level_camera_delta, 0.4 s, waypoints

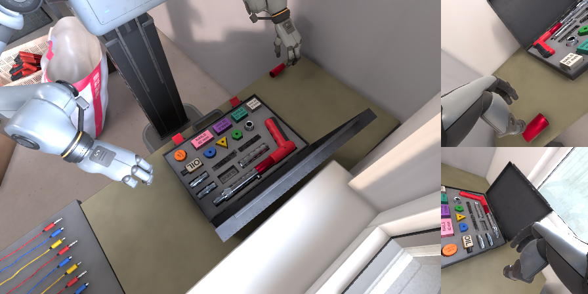R -245 523 204, 0 100 0, 95 0 -32, 40, tips 17 18 124, 26 75 125, 6 75 124, -13 40 66. L 198 662 712, 4 100 2, -58 1 81, 45, tips 17 -16 124, 26 -77 124, 6 -78 125, -13 -40 67. Base. Camera 758, -6 89 45, 100 7 0

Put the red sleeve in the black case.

R500500500500500500501t500500500i500500500m500500500r500500500 L500528532497484504501t500500500i500500500r500500500
